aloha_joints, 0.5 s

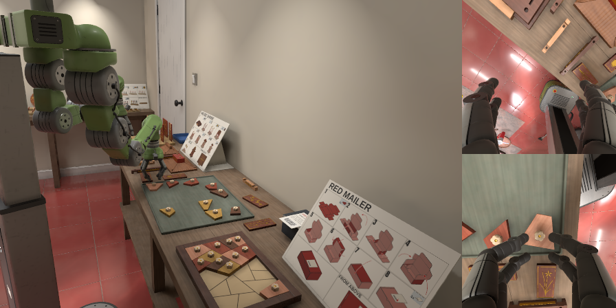R joints -41 24 15 66 131 133 14, 462 132 60, -1 -1 -100, -93 37 0, 31, tips 18 -24 146, 18 23 147, -18 23 146, -18 -23 146. L joints 35 -2 83 32 61 -149 136, 459 464 209, 0 0 -100, 34 -94 0, 126, tips 18 74 147, 18 -74 147, -18 -74 147, -18 74 147. Torso joints 749. Base. Camera -284 -1114 640, 68 67 -30, 71 -70 4
[0.609, -0.036, 1.447, 0.562, 1.063, -2.602, 2.370, 1.00, 0.018, 0.074, 0.147, 0.018, -0.074, 0.147, -0.018, -0.074, 0.147, -0.018, 0.074, 0.147, -0.715, 0.412, 0.262, 1.147, 2.285, 2.317, 0.236, 0.24, 0.018, -0.024, 0.146, 0.018, 0.023, 0.147, -0.018, 0.023, 0.146, -0.018, -0.023, 0.146, 0.749, 0.000, 0.000, 0.000]

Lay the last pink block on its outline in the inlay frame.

[0.609, -0.035, 1.447, 0.560, 1.064, -2.602, 2.371, 1.00, 0.018, 0.074, 0.147, 0.018, -0.074, 0.147, -0.018, -0.074, 0.147, -0.018, 0.074, 0.147, -0.727, 0.439, 0.229, 1.129, 2.329, 2.257, 0.289, 0.24, 0.018, -0.023, 0.146, 0.018, 0.023, 0.147, -0.018, 0.024, 0.146, -0.018, -0.023, 0.146, 0.749, 0.000, 0.000, 0.000]
